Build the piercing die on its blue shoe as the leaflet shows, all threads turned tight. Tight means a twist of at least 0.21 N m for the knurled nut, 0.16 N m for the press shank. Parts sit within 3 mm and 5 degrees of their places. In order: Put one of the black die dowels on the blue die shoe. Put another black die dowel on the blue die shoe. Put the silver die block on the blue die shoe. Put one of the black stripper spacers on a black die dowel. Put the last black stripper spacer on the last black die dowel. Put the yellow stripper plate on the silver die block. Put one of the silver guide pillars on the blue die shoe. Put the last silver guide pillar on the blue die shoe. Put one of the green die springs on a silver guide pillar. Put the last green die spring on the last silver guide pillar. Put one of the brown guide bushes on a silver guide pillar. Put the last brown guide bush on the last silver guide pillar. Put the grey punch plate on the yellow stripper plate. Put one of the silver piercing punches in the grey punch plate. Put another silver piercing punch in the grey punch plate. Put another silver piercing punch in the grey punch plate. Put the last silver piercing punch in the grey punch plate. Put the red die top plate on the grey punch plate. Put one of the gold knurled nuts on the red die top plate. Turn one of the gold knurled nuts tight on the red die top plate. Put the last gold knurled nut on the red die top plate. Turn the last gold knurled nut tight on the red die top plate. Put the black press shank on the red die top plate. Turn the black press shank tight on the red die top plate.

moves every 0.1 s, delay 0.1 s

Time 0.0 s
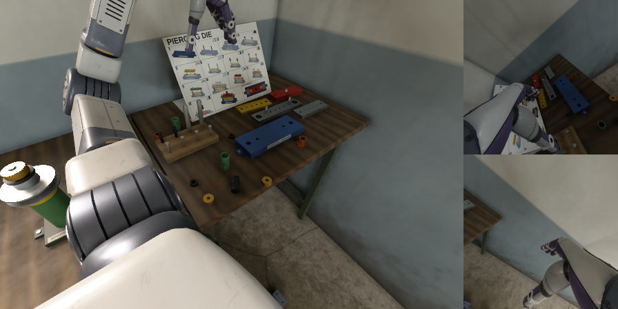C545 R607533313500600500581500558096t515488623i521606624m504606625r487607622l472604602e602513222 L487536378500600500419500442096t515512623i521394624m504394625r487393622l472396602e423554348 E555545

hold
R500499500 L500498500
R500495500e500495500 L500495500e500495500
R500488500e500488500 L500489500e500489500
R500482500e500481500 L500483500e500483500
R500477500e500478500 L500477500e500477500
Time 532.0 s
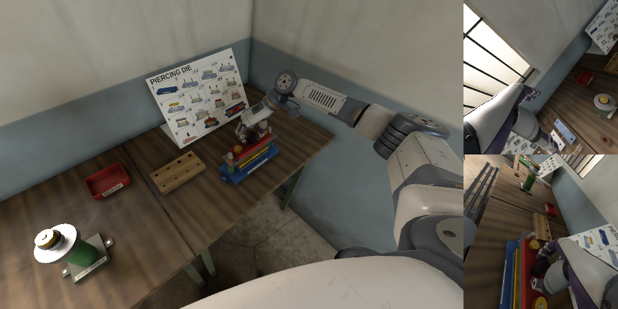C551 R516631376500600500403500477036t515521624i524572625m506572626r490540566l478539559e593578323 L352534257500600500535500406096t515512623i521394624m504394625r487393622l472396602e364553187 E480551

R500500500500479500500
R500500500500481500500
R500500500500485499500
R500500500500490499500
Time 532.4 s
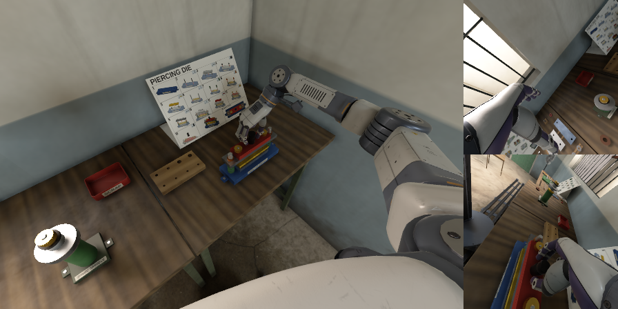C551 R516631376499600500412499452036t515521624i524572625m506572626r490540566l478539559e586578327 L352534257500600500535500406096t515512623i521394624m504394625r487393622l472396602e364553187 E480551

hold
R500500500500498500500
hold
hold
Rt500505500i500496500m500495500
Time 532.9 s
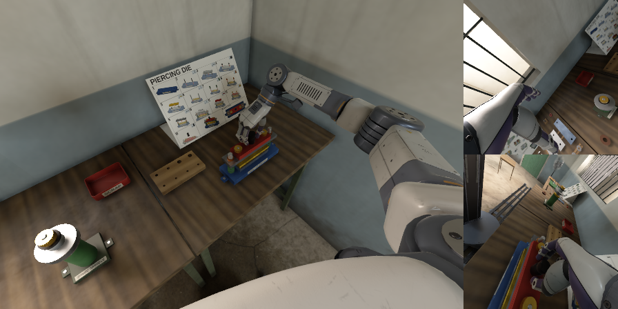C551 R516631376500600500416500446036t515521624i524572625m506572626r490540566l478539559e583578329 L352534257500600500535500406096t515512623i521394624m504394625r487393622l472396602e364553187 E480551

Ri500495500
Ri500495500m500494500
Rt500503500i500495500m500494500
Rt500503500i500495500m500494500
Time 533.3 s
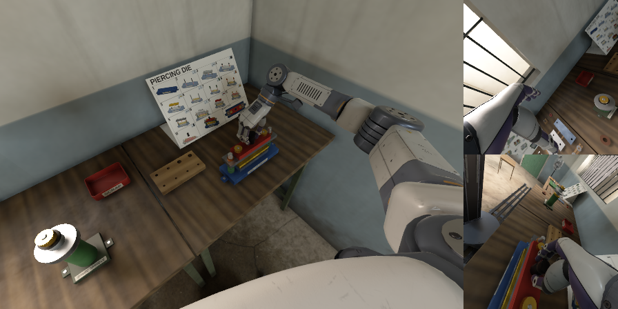C551 R516631376500600500416500446026t515526624i524567625m506566626r490540566l478539559e583578328 L352534257500600500535500406096t515512623i521394624m504394625r487393622l472396602e364553187 E480551

Rt500499500i500495500m500494500
Rt500498500i500495500m500499499
Rt500504499i500499499m500497498
Rt501516496i499495498m500493497r500500498l501501499
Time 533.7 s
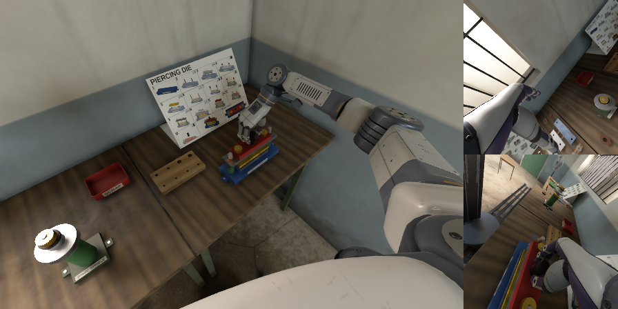C551 R516631376500600500416500446023t515525624i524562626m506563626r490540566l478539559e583578329 L352534257500600500535500406096t515512623i521394624m504394625r487393622l472396602e364553187 E480551

Rt502522494i498491497m500489496r500500497l501500497
Rr500500497l501500497
Rt502519495m499489495r500500497l501500497
Rr500500497
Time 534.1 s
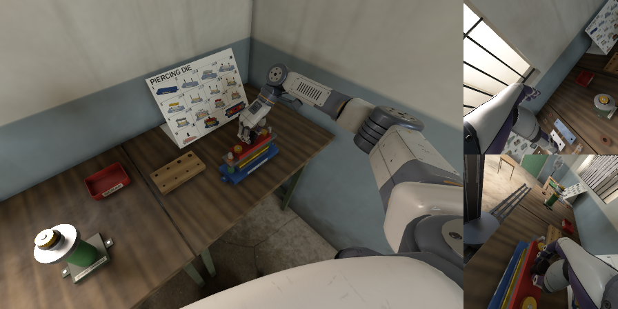C551 R516631376500600500416500446019t515528624i523562625m507562626r490540563l479539557e583578328 L352534257500600500535500406096t515512623i521394624m504394625r487393622l472396602e364553187 E480551

Ri499491497r500500497l500500498
hold
R502500502r500501497l500500498
R503500503
R504500503t502520494i498490497m500488495r500501498l500501498
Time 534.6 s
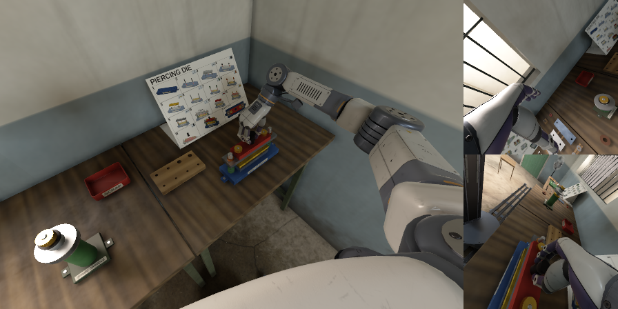C551 R516631376500600500416500446019t515528624i524562625m506562625r490540559l479539554e583578329 L352534257500600500535500406096t515512623i521394624m504394625r487393622l472396602e364553187 E480551

R504500504t502521493i498488496m500486494r500501498
R505500504t502524492i498486495m500484493l500501499
R506500505t502524491i498485494m499483492r499501499l500501499
Rr499501499l500501499
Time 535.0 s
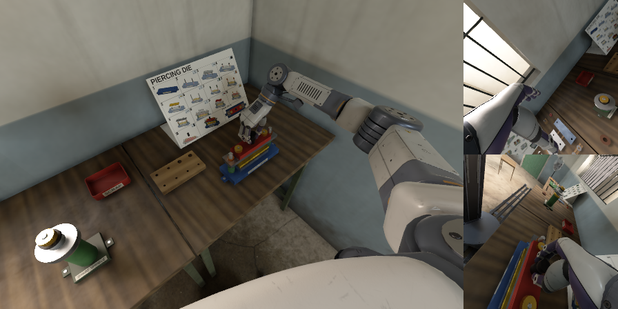C551 R517631377500600499416500446019t515530624i524563626m507563626r490541557l478540552e583578329 L352534257500600500535500406096t515512623i521394624m504394625r487393622l472396602e365553188 E480551

Rr500501499l500501499
R501500501
R499500499
hold
